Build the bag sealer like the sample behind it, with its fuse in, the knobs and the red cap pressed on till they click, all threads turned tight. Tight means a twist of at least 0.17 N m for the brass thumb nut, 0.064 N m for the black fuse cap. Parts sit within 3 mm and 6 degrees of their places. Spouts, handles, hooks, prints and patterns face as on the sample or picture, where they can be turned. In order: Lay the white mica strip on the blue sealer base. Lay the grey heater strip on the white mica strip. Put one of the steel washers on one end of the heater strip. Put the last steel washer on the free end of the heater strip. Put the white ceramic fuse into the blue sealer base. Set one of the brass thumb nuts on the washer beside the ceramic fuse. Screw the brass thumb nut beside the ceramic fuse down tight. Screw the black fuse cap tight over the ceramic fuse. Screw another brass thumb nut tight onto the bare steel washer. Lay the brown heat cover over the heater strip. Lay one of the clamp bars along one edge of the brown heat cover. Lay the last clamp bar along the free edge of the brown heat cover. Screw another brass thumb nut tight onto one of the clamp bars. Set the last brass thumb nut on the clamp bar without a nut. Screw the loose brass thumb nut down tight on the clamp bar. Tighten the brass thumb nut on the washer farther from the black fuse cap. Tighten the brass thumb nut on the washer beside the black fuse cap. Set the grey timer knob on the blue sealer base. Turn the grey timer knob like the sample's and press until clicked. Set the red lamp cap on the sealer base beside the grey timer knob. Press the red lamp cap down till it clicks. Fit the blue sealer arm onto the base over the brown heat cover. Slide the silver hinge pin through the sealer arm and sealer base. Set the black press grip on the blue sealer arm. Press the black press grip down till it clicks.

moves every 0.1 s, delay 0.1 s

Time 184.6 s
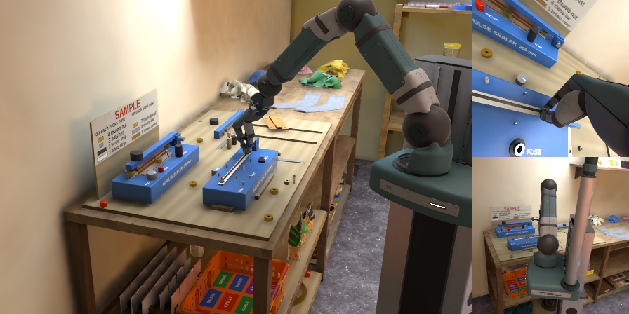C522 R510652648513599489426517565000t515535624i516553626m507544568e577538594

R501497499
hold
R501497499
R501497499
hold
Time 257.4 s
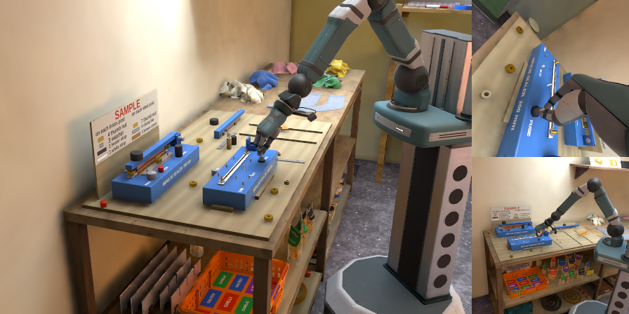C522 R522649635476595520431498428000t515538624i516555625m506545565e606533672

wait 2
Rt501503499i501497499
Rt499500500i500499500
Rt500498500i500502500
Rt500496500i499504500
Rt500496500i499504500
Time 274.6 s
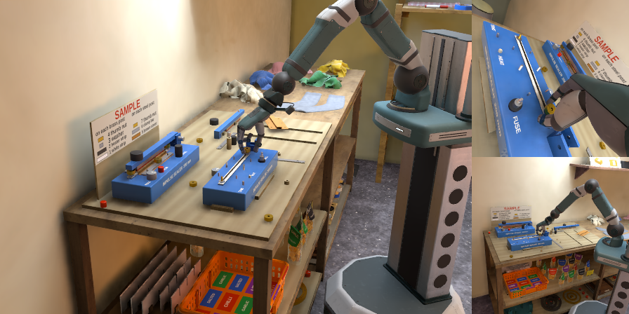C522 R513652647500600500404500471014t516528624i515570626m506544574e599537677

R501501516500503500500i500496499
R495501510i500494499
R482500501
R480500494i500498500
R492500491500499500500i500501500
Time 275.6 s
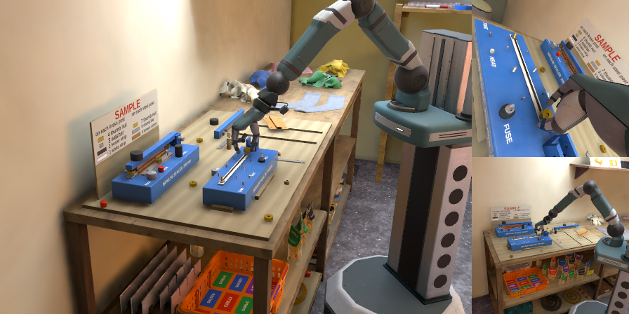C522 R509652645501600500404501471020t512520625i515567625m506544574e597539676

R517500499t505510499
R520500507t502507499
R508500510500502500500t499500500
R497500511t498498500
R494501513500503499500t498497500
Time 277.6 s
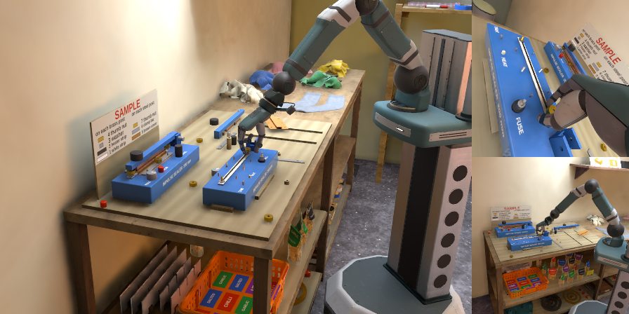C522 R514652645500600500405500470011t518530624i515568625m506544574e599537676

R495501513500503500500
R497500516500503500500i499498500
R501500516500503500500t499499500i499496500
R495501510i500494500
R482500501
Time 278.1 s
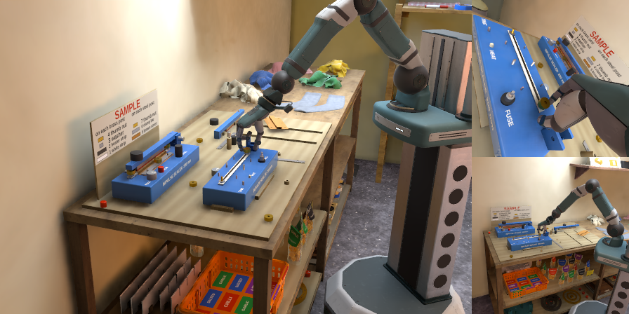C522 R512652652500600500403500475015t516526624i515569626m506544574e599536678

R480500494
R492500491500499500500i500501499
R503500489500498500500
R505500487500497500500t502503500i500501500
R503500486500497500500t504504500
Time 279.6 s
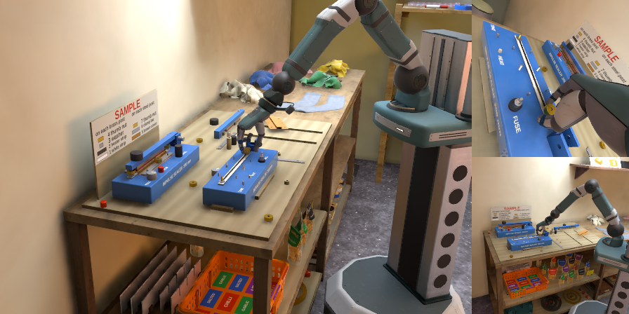C522 R513652646500600500404500471015t516527624i515570626m506544574e599537677

R499501505500501500500i499496499
R497501512500502500500
R498501516500503500500i500495499
R501501517500503500500i500494499
R496500511i501493499
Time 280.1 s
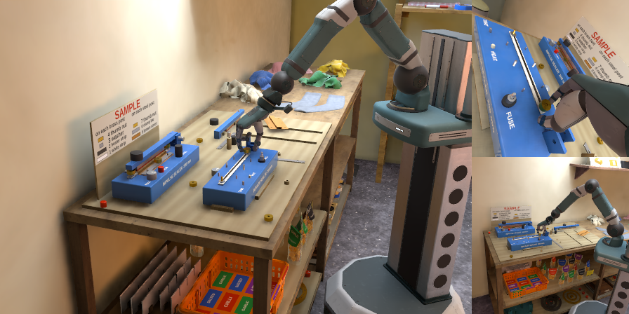C522 R512652651500600500403500474016t515526624i515570626m506544574e599537678

R482500501
R480501493i500501500
R492500491500499500500
R504499489500498500500
R506499487500497500500
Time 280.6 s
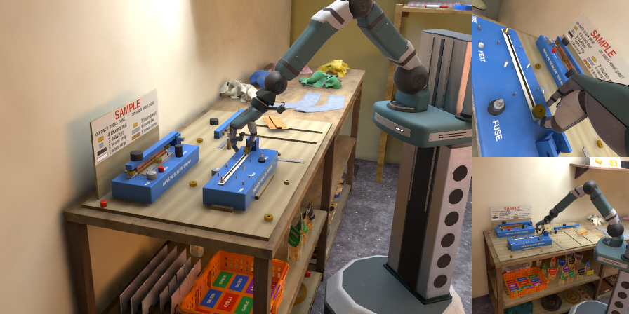C522 R507652650500600500403500474015t513525624i515566625m506544574e596539678

R502500486500497500500t504502500i500501500
R499499486t505504500
R505499490500498500500t506507500
R517500499t505509499
R519500506500500501500t503508499
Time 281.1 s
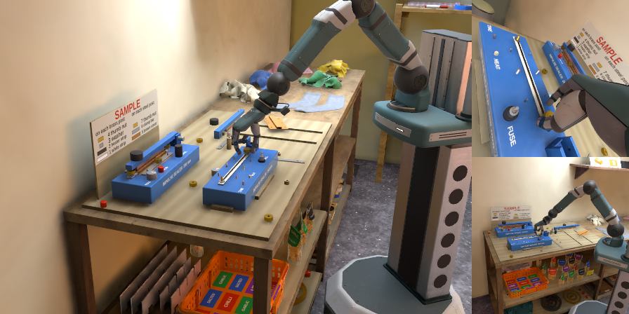C522 R510652644501600500405501470016t516525625i515567625m506544574e597539676

R508499510499502500500t500501500
R497500511500503500500t498498500
R495501514500503499500
R498500516500503500500i499496500
R501500515500503500500i500494500
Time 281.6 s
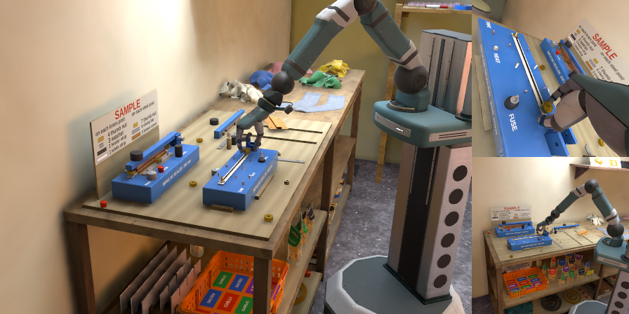C522 R512652649500600500404500473016t516527624i515571626m506544574e599537677

R495501510i500493499
R482500501
R480500494i500499500
R492500491500499500500i500502500
R503500489500498500500
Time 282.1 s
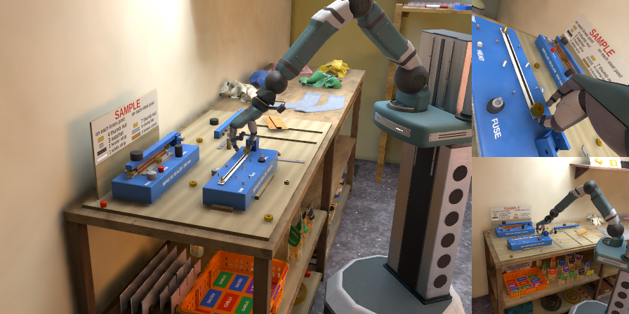C522 R507652651500600500403500475014t515526624i515566625m506544574e596539678

R506499487500497500500
R503500486500497500500
R499500485500497500500t504504500
R504499490t505507499
R517500499t505509499
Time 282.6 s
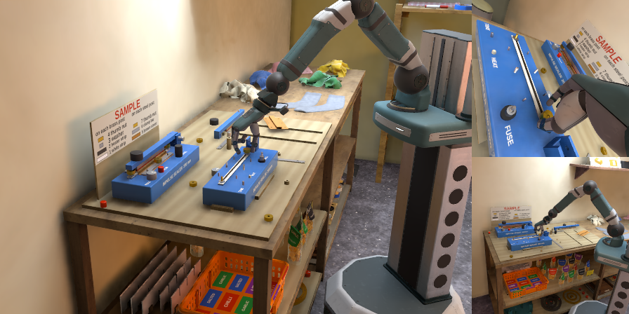C522 R509652644501600500405501470020t514520625i515567625m506544574e596539676

R519500507t503508499
R508499510500501500500t500501500
R497500511500502500500t498498500i500499500
R495501514500503500500i500496500
R498500515500503500500
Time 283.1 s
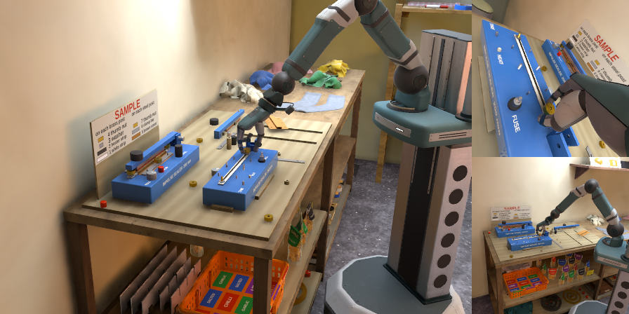C522 R512652648500600500404500472015t516527624i515571626m506544574e599537677

R501500515500503500500i500494499
R495500510i500493499
R482500501i500494499
R480501494i500499500
R492501491500499500500i500502500
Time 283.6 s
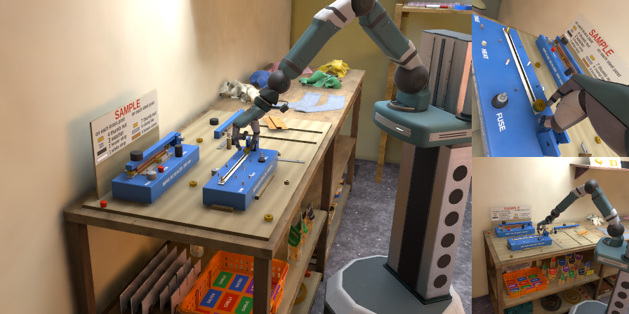C522 R508652651500600500403500475013t515526624i515565625m506544574e597538679

R503499490500498500500
R506499487500497500500
R503500485t505501500
R500499485500498500500t506504500
R505499490t507507500
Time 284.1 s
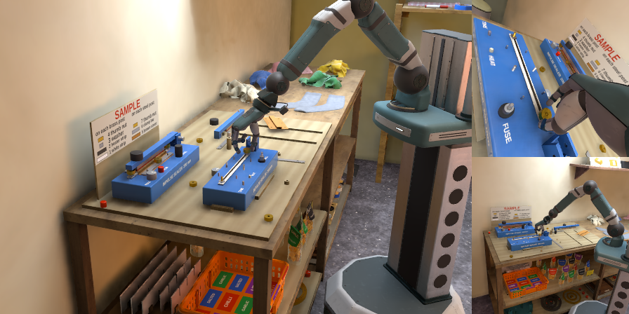C522 R509652646501600500404501471020t511520625i515567625m506544574e596539676

R517500499500499501500t506509500
R519500507
R508499510500501500500t499501500
R497500511500503499500t498499500
R494501514500503499500
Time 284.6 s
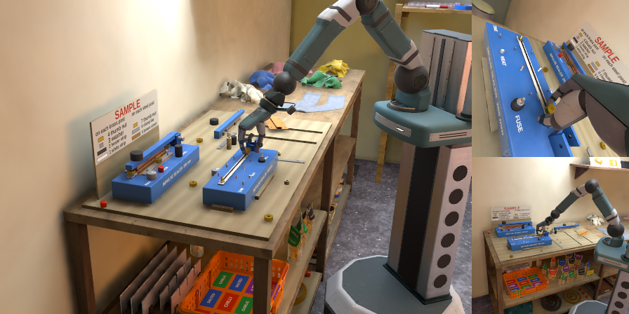C522 R513652646500600500404500471014t517528625i516570626m506544574e599536676

R497500517500503500500i499496500
R501500517500503500500t499499500i499494499
R500500507i500494499
R494500492500499500500i500495499
R492501486500498500500
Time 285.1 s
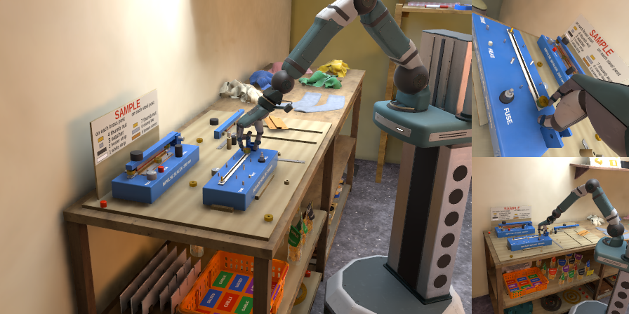C522 R512652652500600500403500475014t515527625i515567625m506544574e599536679

R496500491500498500500
R499499497i500500499
Ri500502500
hold
hold
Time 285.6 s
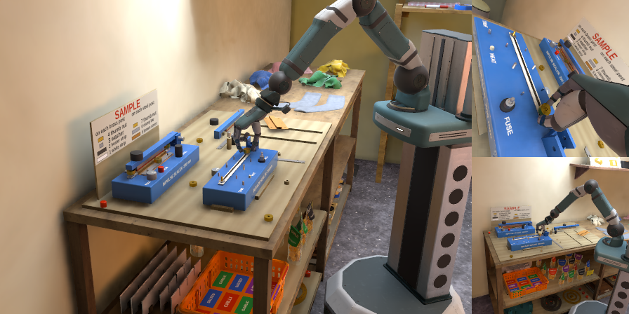C522 R510652648500600500404500473014t515526625i515566625m506544574e598538677

R501499498
R501499497
hold
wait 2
Rt500506500i500496501
hold
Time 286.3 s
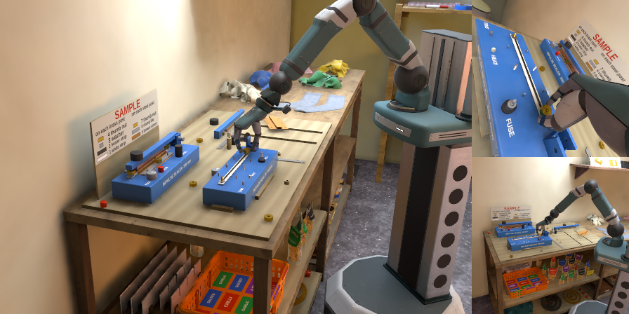C522 R510652647500600500404500472014t515526625i515567625m506544574e598538677

Rt500503500i501494500
Rt500504499i501495499
Rt500509497i501491497m500500498
Rt501514496i502487496m500500497
Rt501515495i502486495m500500497
Rt501513496i502488496m500500497
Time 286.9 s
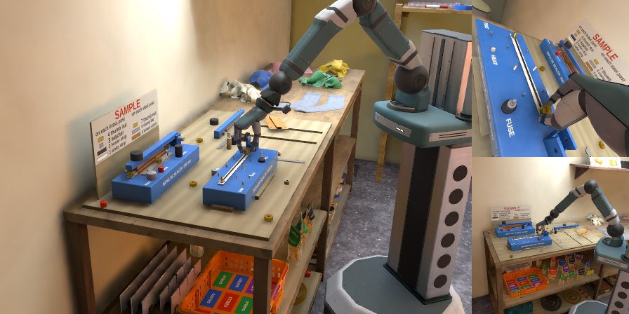C522 R510652647500600500404500472009t515529625i515563626m506544573e598538677

Rt500511497i501490497m500500497
Rt500507498i501494498m500500497
Rm500500497
Rm500500497
Rm500500497
hold
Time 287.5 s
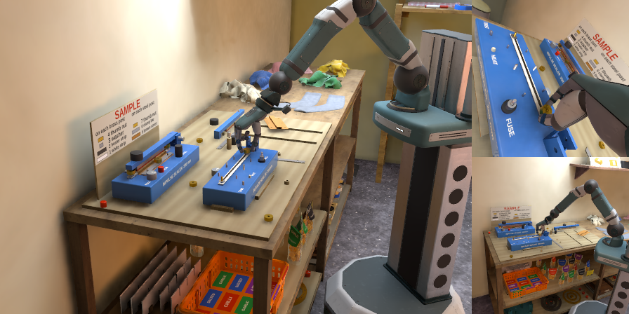C522 R510652648500600500404500472010t516529624i515564625m507544567e598538677

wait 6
Rm500500501
Rt500496500i500504500m500500502
Rt498495500i501505500m500500503
Rt493497500i506503500m500500503
Rt488502500i512498500m500500503
Rt486506500i514494500
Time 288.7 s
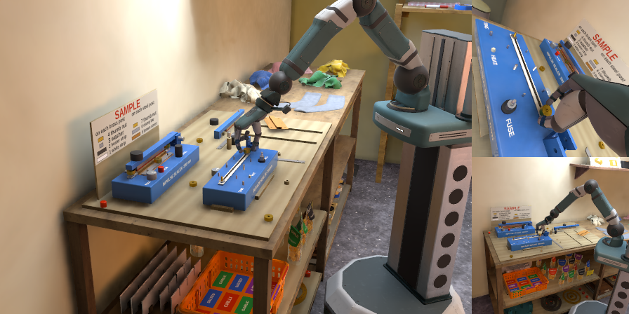C522 R510652647500600500404500472016t513525624i518568625m507544568e598538677

Rt490508500i509493500m500500502
Rt499510500i501491499
Rt508513499i495488497
Rt511514498i493486496m500500501
Rt512509499i494491497
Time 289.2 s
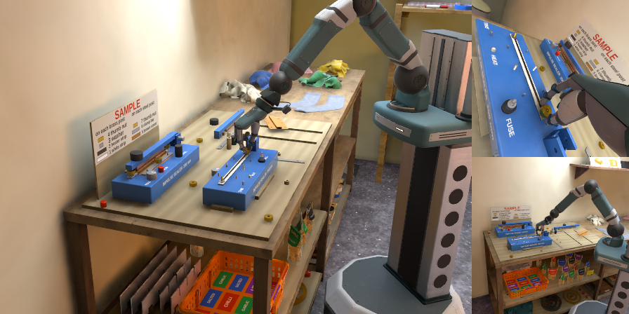C522 R511652647500600500404500472001t501535625i529557625m507544571e598538677

Rt512508499
Rt512509498i494491496
Rt513510497
Rt513511496i494491495
Rt514511496i494490496
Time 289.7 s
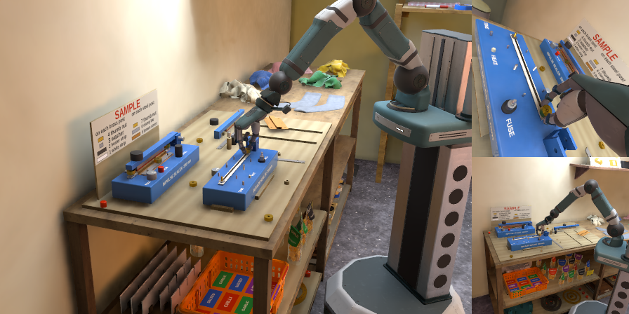C522 R510652647500600500404500472003t504533625i525559625m507544571e598538677

Rt514512496i494490496m500500501
Rt513514496
hold
Rt506512497i500489497
Rt505504499i499498499
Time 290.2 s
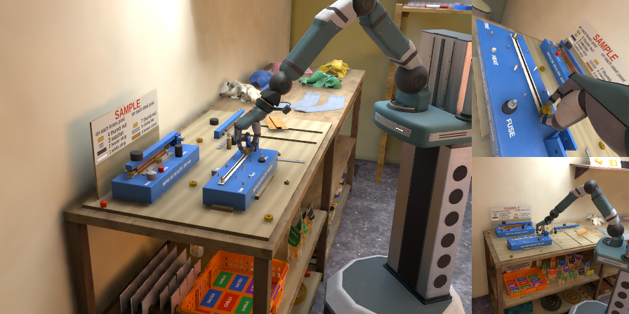C522 R510652647500600500404500472008t512530624i517562625m507544572e598538677

Rt505496500i498505500
Rt505495500i498506500
hold
Rt500498500
Ri500501500
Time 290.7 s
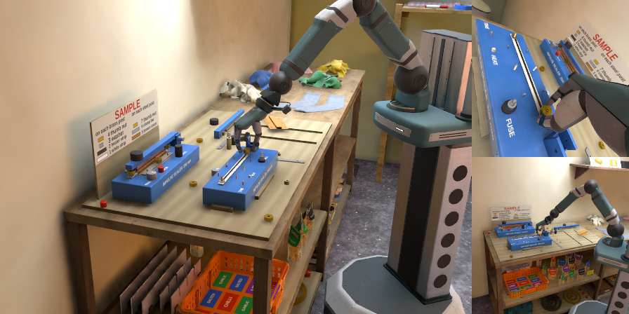C522 R510652647500600500404500472016t517525624i515568626m507544572e598538677

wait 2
Rt499500500m500500502
hold
Rt499506500i500494500
hold
Rt500505500i501494500
Rt500501500i500498500
Rt500506498i501494498m499499499
Rt501511497i502489497m500500497
Rt501514496i502486496
Ri502487496m500500497
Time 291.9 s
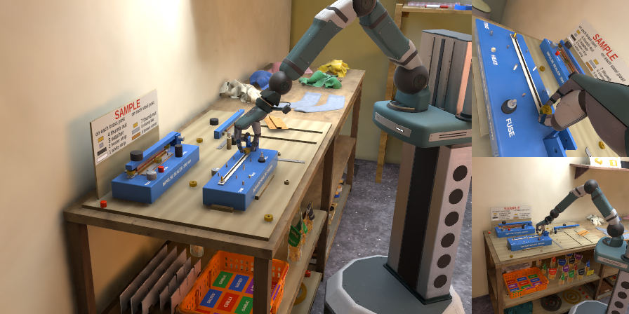C522 R510652647500600500404500472009t515529624i516563626m506544572e598538677

Rt501514496i502487496m500500497
Rm500500497
Rm500500497
hold
Rm500500497
hold
Rm500500497
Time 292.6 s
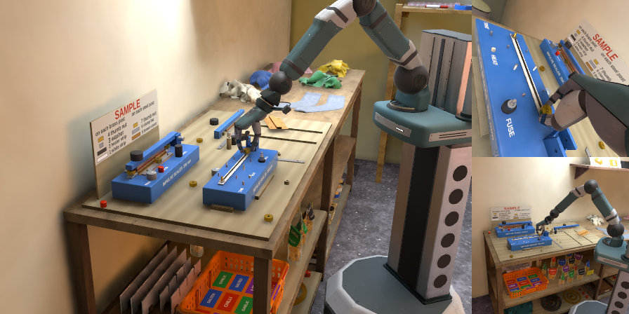C522 R510652647500600500404500472009t515529624i516563626m507544567e598538677

hold
Rt502513497m500501498
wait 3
Rt501512497i502489497m500500501
Rt500499500i500501500m500500502
Rt499495500i500505500m500500503
Rt496496500i504504500
Rt490500500i510500500m500500502
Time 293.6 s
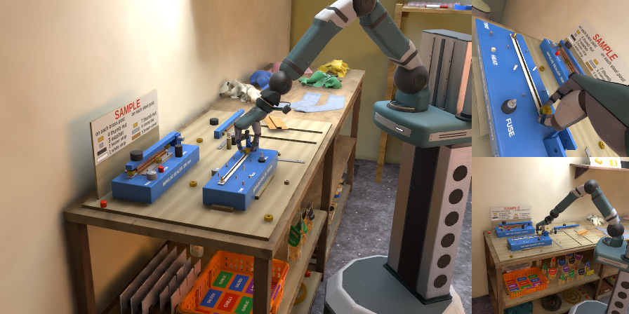C522 R510652647500600500404500472013t515527625i516565626m507545565e598538677

Rt487505500i513495500m500500502
Rt488507500i511493500
Rt496509500i504492499m500500502
Rt505511499i497489498
Rt510514498i492486496
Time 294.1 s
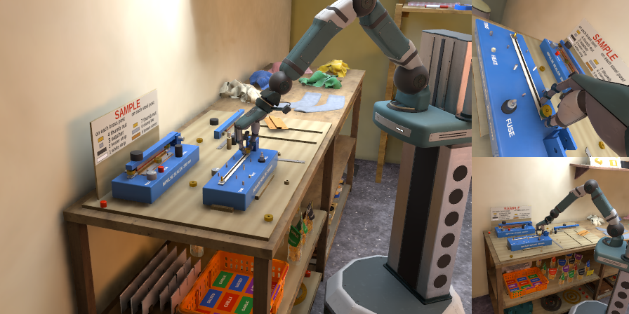C522 R510652647500600500404500472006t500532625i531560626m507545568e598538677

Rt513509499i494490497
hold
Ri495491496m500500501
Rt513509498i494491496
Rt514510497i494491495
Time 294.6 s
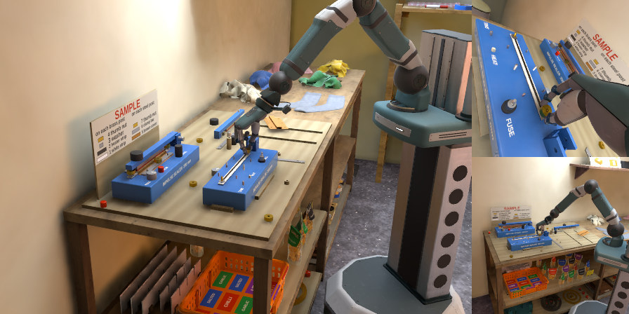C522 R510652647500600500404500472001t503534625i527556625m507545569e598538677

Rt515511496i494491495
Rt515512496i494490495
Rt515513496i495489496
Ri497488496
Rt509499500i496502500
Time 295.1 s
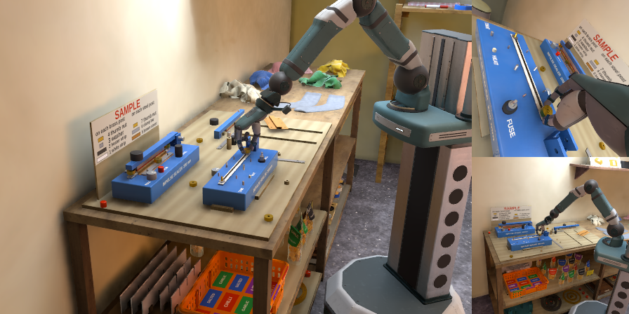C522 R510652647500600500404500472007t507530624i519561625m507545570e598538677

Rt509497500i497504500
Rt508496500i498506500
Rt501497500i501503500
Rt492499500i507501500
Rt487503500i513496500
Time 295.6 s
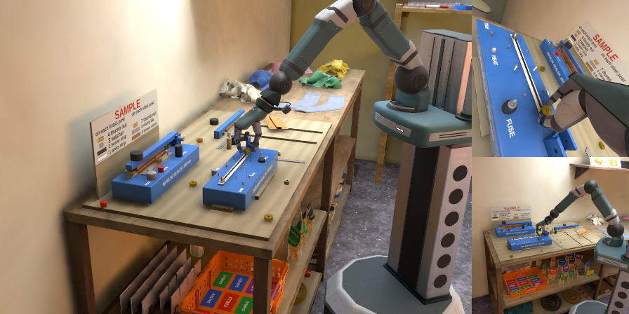C522 R510652647500600500404500472015t516526624i515567626m507545570e598538677

Rt486507500i514493500
Rt492508500i508492499
Rt501510500i500491499
Rt508513499i493488497
Rt511514498i493487496
